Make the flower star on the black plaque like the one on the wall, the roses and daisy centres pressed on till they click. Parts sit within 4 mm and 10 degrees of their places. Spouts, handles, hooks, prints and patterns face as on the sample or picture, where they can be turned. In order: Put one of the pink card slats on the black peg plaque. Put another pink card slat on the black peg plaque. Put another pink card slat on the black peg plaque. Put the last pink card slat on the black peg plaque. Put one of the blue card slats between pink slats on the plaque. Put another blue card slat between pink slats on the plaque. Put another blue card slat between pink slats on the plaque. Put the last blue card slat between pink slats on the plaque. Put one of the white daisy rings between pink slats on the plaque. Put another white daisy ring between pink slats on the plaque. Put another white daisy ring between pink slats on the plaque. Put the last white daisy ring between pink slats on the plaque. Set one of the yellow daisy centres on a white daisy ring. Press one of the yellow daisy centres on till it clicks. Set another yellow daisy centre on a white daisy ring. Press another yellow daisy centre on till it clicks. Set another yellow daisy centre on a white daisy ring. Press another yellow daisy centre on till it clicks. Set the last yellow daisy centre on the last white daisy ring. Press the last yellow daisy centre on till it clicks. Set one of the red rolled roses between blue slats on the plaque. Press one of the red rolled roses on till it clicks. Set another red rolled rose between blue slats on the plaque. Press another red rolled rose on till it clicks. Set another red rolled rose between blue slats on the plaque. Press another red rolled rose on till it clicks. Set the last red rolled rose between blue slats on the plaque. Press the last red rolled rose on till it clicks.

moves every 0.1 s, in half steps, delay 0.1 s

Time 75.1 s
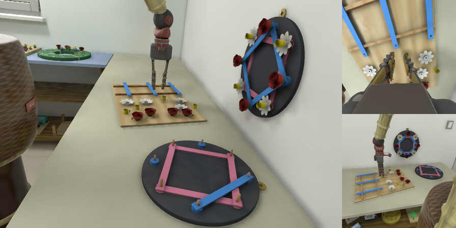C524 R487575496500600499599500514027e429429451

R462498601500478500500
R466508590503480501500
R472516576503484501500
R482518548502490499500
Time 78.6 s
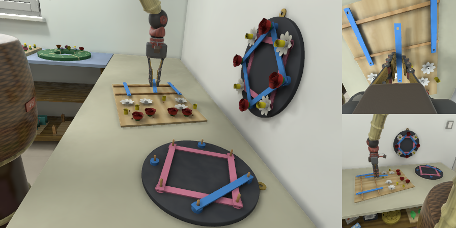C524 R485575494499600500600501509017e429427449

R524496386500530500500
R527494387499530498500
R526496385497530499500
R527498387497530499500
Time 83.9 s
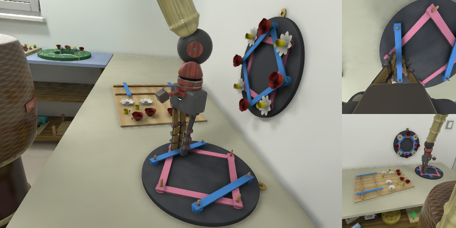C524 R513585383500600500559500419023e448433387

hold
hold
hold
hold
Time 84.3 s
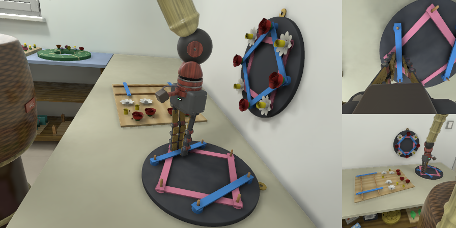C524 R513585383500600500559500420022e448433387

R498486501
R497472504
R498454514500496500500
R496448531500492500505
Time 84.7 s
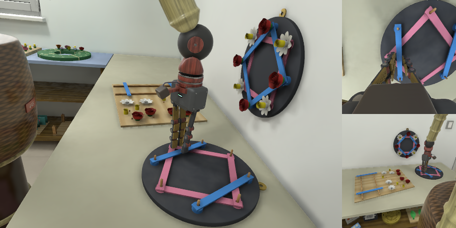C524 R513580384500600500560500420022e447429388

R497458563500486500500
R495474590500478500500
R496488608500474500500
R497494615500472500500
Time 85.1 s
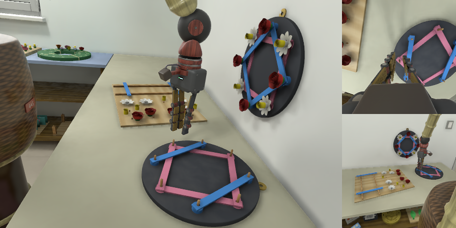C524 R513574401500600500571499430027e444425398

R494498614501472502500
R493498612501472502500
R495496611502472499500
R495496611502472499500
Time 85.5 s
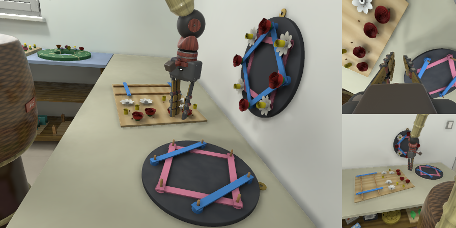C524 R512575426500600499584500446027e444426412

R495496611502472499500
R495498611503472501500
R495498611503472501500
R497496610502472499500
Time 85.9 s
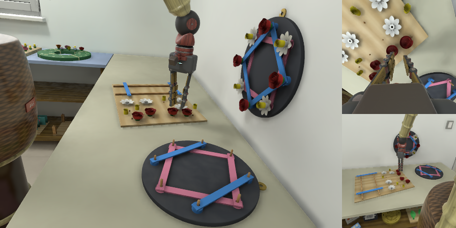C524 R511575450500600499594500465027e442429425

R494496609500472500500
R495496611502472499500
R495496611503472501500
R497496610503472501500
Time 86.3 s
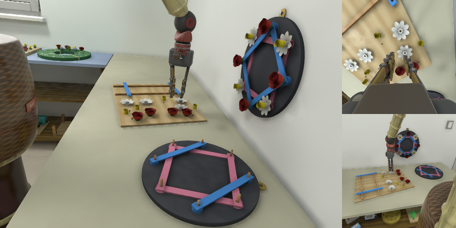C524 R510575474500600499599500485027e441434438

R496496608502474499500
R494496609502474499500
R494496609502472499500
R495496611502472499500
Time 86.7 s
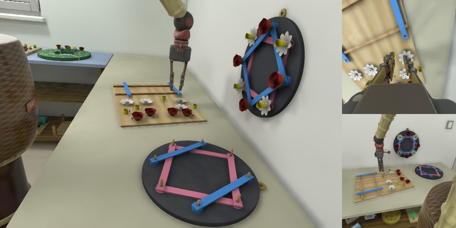C524 R509575498500600499600500505027e439442451

R495498611502472499500
R496500608502472499500
R496508597502476499500
R494516580502480499500
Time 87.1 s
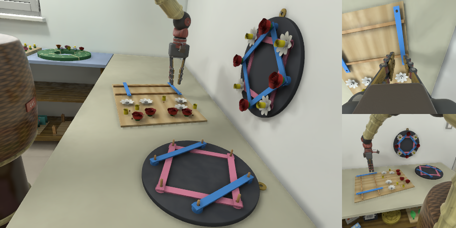C524 R509576522500600499597500525027e437455463

R495518550503486501500
R497512524
R500502504502498499500
hold
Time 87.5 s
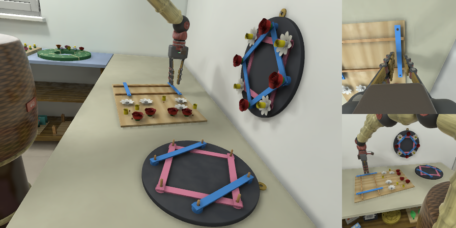C524 R508579529499600499595501531027e437464466

R497494495502500499500
R496496497
R496498497
R497506499
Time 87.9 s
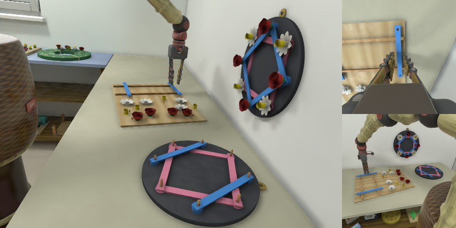C524 R508579529500600500595500531027e437463466

R499514498
R497524499
R497526499502498499485
R496520497
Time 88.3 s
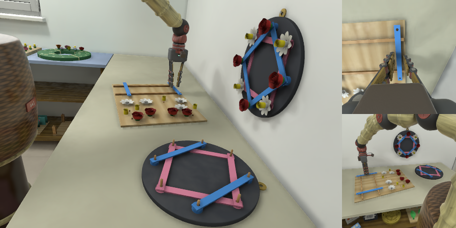C524 R508585530499600500595501532027e437468467

R498508496
hold
hold
hold
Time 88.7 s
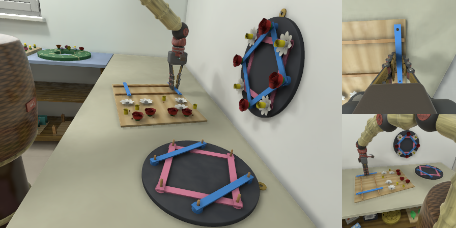C524 R508586530500600500595500532017e437469467

hold
R498484496
R498472492
R502454474
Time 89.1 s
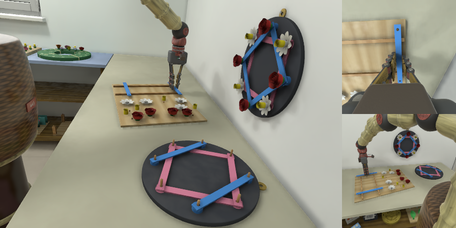C524 R509584530500600500595500532017e437467466

R507448449498498501500
R516452422500496500500
R518468400500494500500
R519484390498494501500
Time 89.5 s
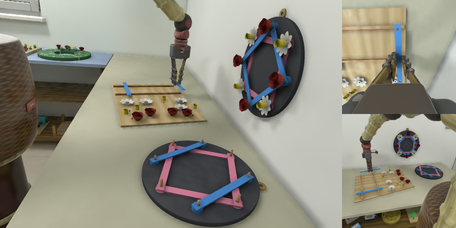C524 R511576518500600500594500534017e438456461

R522492391498494501500
R523496393498494501500
R521496394500494500500
R520496392500494500500
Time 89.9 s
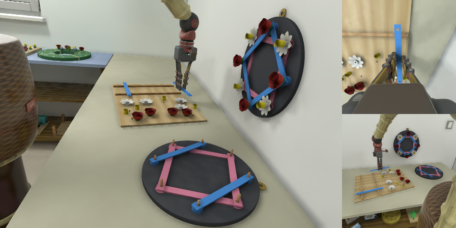C524 R517575492500600500592500539017e443445447

R522496391500494500500
R522496391497494499500
R520496392497494499500
R520494392498494501500
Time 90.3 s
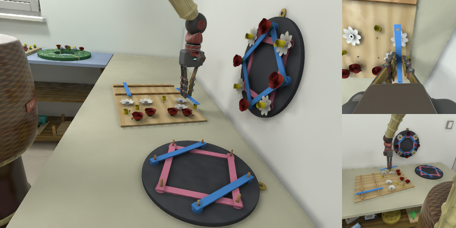C524 R522575472500600500590500543017e446441438

R520496392500494500500
R523496393500494500500
R522496391500494500500
R522496391497494499500
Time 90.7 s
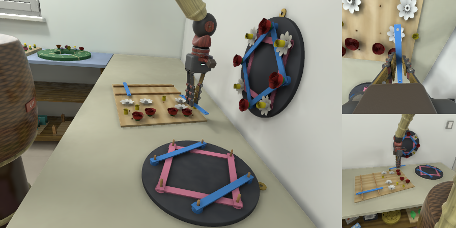C524 R528575446500600501588500547017e450438422

R520496392497494499500
R521496394500494500500
R521496394500494500500
R522496391499494498500
